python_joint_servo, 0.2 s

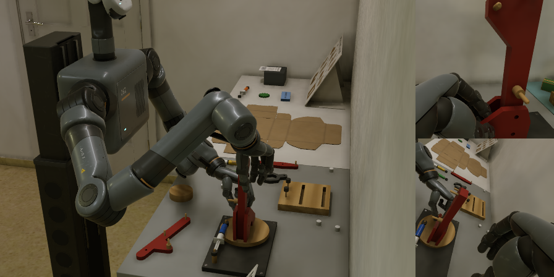R joints 31 54 2 109 92 -100 -31, 532 -272 302, 0 0 -100, 33 94 0, 30, tips 17 23 123, 26 70 125, 6 70 124, -13 40 67. L joints 11 31 -62 117 -23 -49 105, 463 -70 100, 23 -64 -73, -97 -14 -19, 2, tips 16 -38 123, 24 -57 125, 6 -57 124, -14 -43 56. Torso joints 640. Base. Camera 721 -1365 907, -24 88 -41, 97 25 -1
right.servo_j([0.546, 0.937, 0.035, 1.895, 1.601, -1.746, -0.536])
right.gripper.move(0.030)
right.move_thumb(0.017, 0.023, 0.123)
right.move_index(0.026, 0.070, 0.125)
right.move_middle(0.006, 0.070, 0.124)
right.move_ring(-0.013, 0.040, 0.067)
left.servo_j([0.196, 0.546, -1.075, 2.050, -0.410, -0.863, 1.829])
left.gripper.move(0.002)
left.move_thumb(0.016, -0.038, 0.123)
left.move_index(0.024, -0.057, 0.125)
left.move_middle(0.006, -0.057, 0.124)
left.move_ring(-0.014, -0.043, 0.056)
torso.move(0.640)
base.move(0.000, 0.000, 0.000)

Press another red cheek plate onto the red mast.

right.servo_j([0.550, 0.936, 0.032, 1.888, 1.600, -1.746, -0.539])
right.move_ring(-0.013, 0.041, 0.066)
left.servo_j([0.188, 0.536, -1.076, 2.022, -0.424, -0.847, 1.838])
left.gripper.move(0.000)
left.move_thumb(0.023, -0.072, 0.105)
left.move_index(0.022, -0.036, 0.115)
left.move_middle(0.006, -0.040, 0.115)
left.move_ring(-0.013, -0.043, 0.056)
